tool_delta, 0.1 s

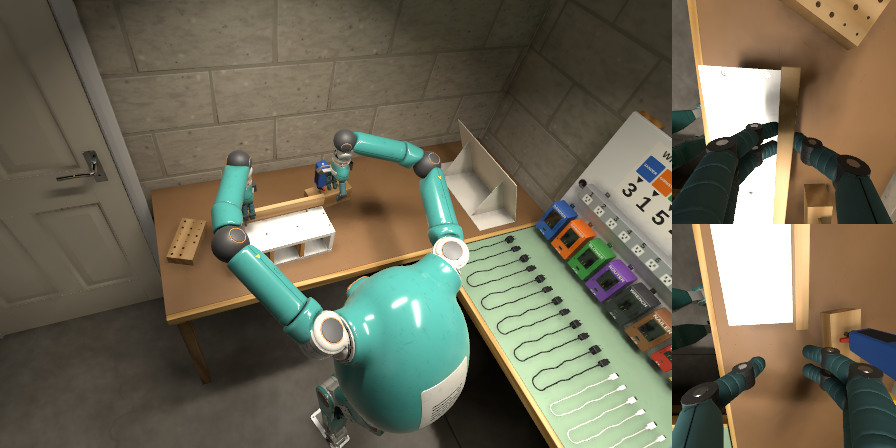R 123 1010 986, 0 100 1, -40 -1 92, 40, tips 0 -29 145, 12 28 146, -12 28 147. L -178 1048 883, 5 100 1, -40 1 91, 9, tips 0 15 144, 12 -11 146, -12 -12 146. Base. Camera 1234, 9 77 64, 99 -12 0

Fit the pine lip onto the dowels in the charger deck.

R500500500500500500499t500500501i500500500m500499499 L500498503500499500491t500467480i500527486m500527485
